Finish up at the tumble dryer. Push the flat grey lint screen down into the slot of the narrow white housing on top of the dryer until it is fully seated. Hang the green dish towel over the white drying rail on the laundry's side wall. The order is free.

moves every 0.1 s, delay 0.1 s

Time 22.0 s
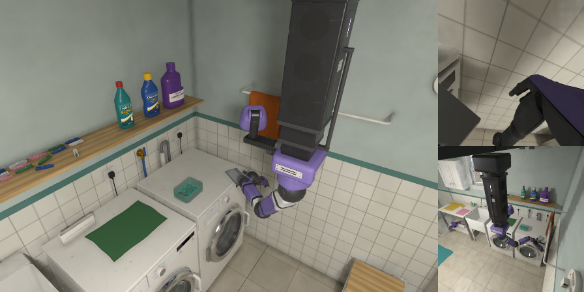C531 R573810627489596526583494556082t515496622i521586623m504602623r487587620l472600599e561763520

R516510517496504519500t500512500i500497500m500487500r500496500
R516506514495505517500t500511500i500499500m500487500r500496500l501493503
R515504510494505516500t500511500i500499500m500488500l501490504
R516501508494505515500t500510500m500490500l501490503
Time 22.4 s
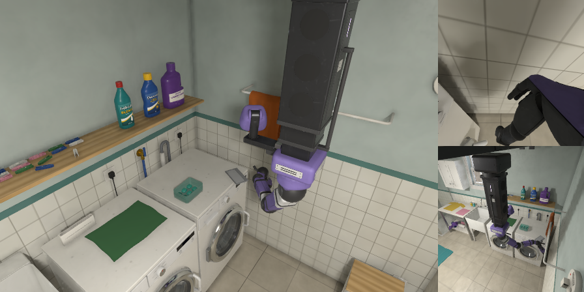C531 R579815634464591521584521550059t515507622i521577623m504585623r488578620l472593603e570759526

R517500503494505514500t500509500m500495500l500489503
R515498502494506512500t500499500i500499500m500501500l500492502
R512498501495506511500t500505499i500495500m500498500
R506499503496505511500t500501500i500500501m500498500
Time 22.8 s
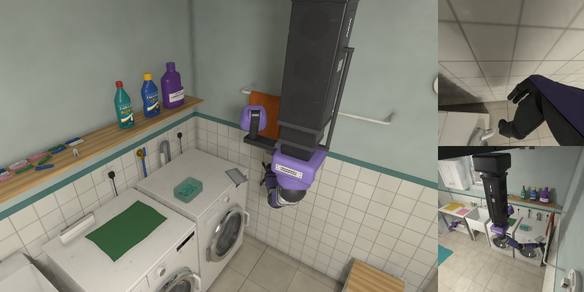C531 R585815636448584516581542540045t515517622i521575623m504577623r488576620l472579607e580755531

R500502503497505511500t500502500i500501500
R491503505499506512500t500499500
R484504504499506514500t500502500
R481504502499505516500i500501500
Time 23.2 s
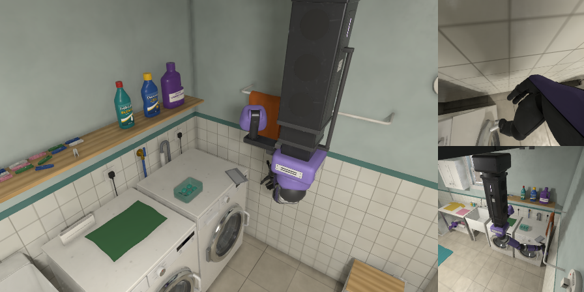C531 R584815637437575518576557531042t515518622i521574623m504575623r488576620l472578607e587751535

R480500499499505518500
R479498495498506521500
R480493492497507523500
R481488489495507525500
